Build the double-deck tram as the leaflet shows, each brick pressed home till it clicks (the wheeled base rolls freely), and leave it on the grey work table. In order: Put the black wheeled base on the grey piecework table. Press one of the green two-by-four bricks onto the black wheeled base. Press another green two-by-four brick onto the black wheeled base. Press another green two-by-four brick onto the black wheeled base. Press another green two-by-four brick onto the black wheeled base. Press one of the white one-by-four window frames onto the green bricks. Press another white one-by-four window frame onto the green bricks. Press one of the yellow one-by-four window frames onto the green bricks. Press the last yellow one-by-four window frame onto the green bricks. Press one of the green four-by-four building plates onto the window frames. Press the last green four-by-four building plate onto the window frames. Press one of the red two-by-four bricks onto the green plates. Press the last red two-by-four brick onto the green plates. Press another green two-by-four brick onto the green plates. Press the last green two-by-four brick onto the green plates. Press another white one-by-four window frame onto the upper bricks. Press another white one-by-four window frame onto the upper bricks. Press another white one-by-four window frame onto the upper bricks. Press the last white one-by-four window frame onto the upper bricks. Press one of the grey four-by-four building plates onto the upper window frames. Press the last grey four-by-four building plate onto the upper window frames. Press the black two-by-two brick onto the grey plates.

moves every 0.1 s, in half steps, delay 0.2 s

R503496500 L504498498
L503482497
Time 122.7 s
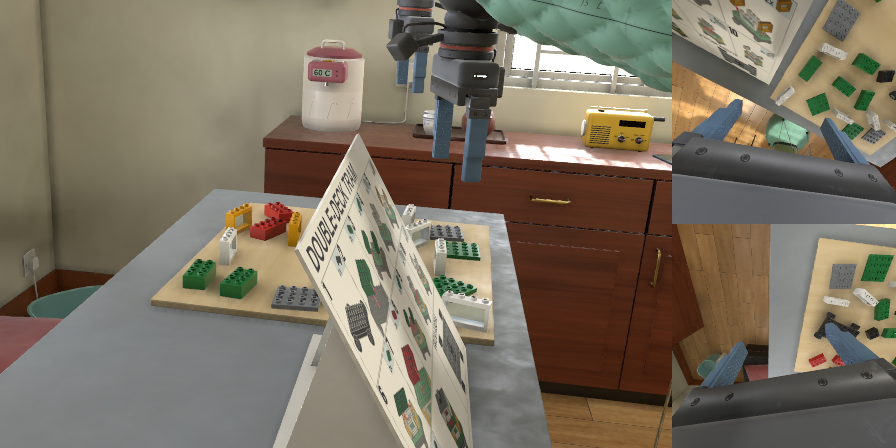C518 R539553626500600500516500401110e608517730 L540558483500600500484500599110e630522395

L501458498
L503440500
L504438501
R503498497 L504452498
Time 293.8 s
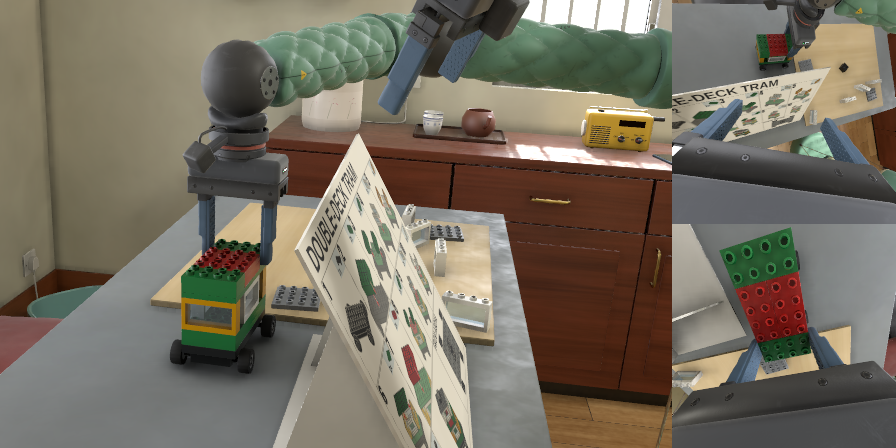C518 R475589478500600500402500519063e544527585 L522530438468587538554484583110e641528358

hold
hold
hold
R503498503500500500511
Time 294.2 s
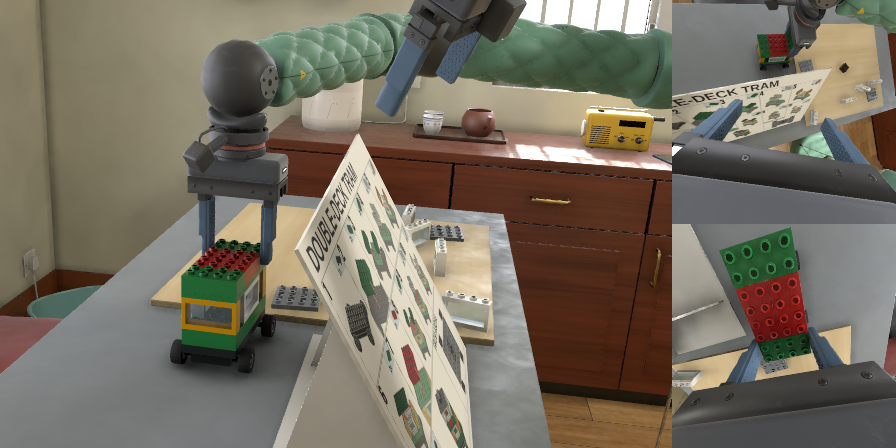C518 R475589478500600500402500519063e544527585 L522530438468587538554484583110e641528358

hold
hold
hold
hold
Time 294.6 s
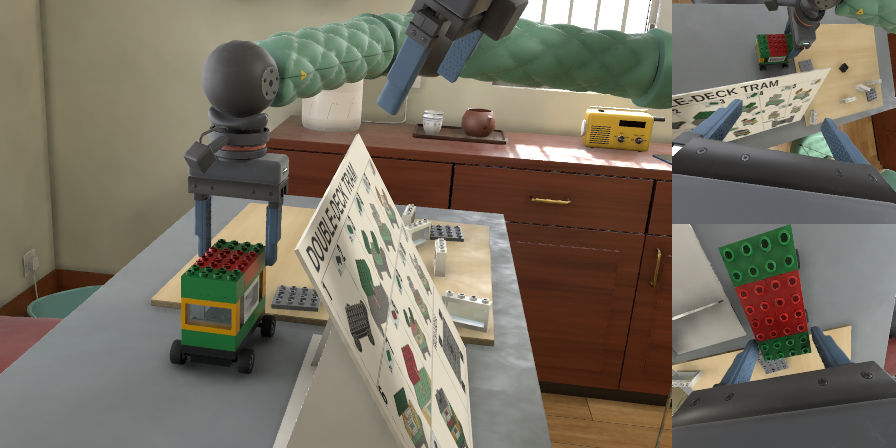C518 R475589478500600500402500519074e544527586 L522530438468587538554484583110e642528358

hold
R502472504500500500503
R505452507
R516450528499504502500
R534466556500510500500
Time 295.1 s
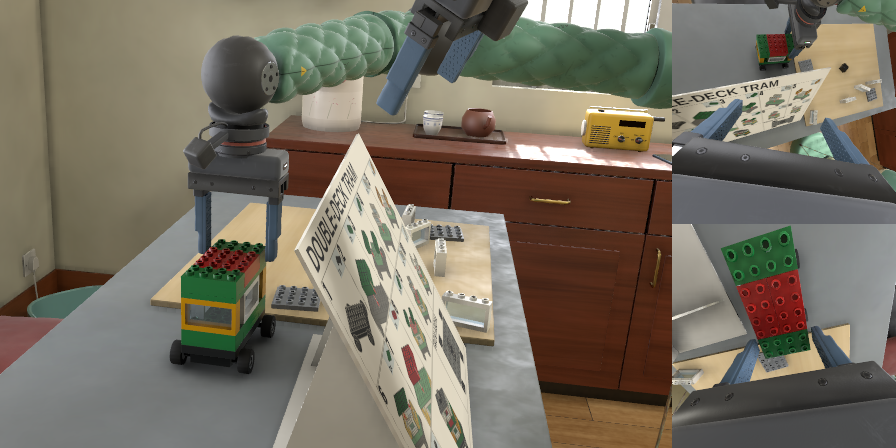C518 R475586478500600500402500519075e544526586 L522530438468587538554484583110e642528358

R550486590500526500500e496486590
R564500612500542500500e500490617
R567510623498552499500
R570514620500554497500
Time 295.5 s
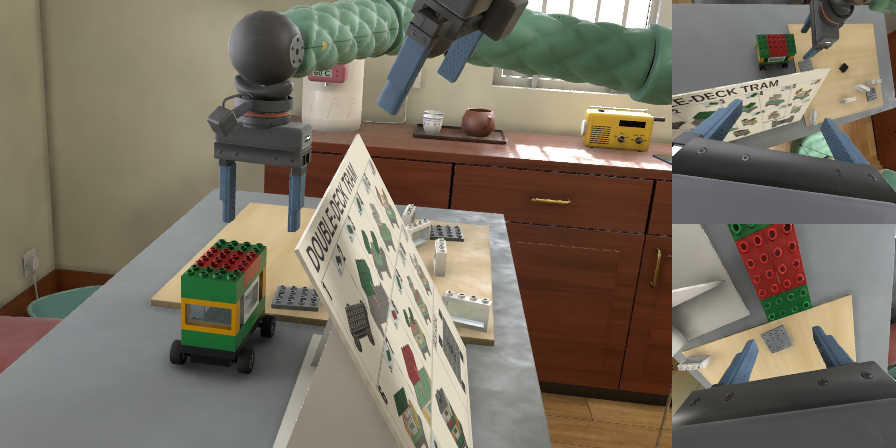C518 R483581491499600500405499532077e544520600 L522530438468587538554484583110e641528358

R570516620500556497500
R571516618501556498500
R568514618501556498500
R569514621501556498500e534504610
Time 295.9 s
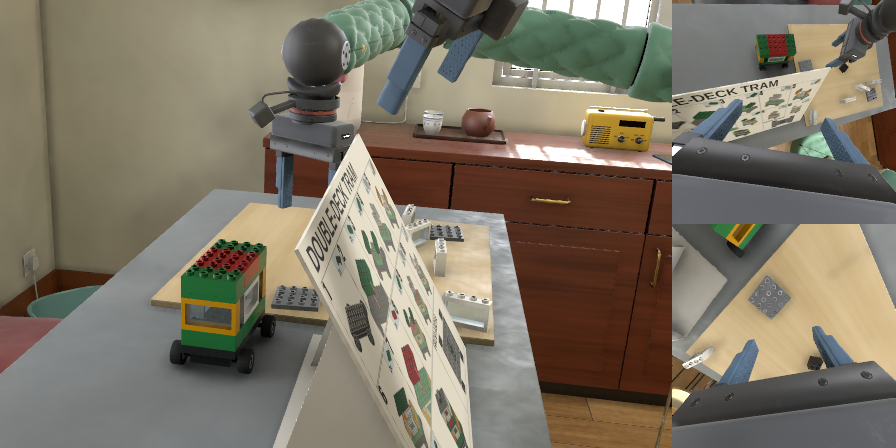C518 R497584515499600500424500566077e547519629 L522530438468587538554484583110e642528358

R569514624498556499500e541504614
R572514621498556499500e546506611
R572516624501556498500
R570516622501556498500
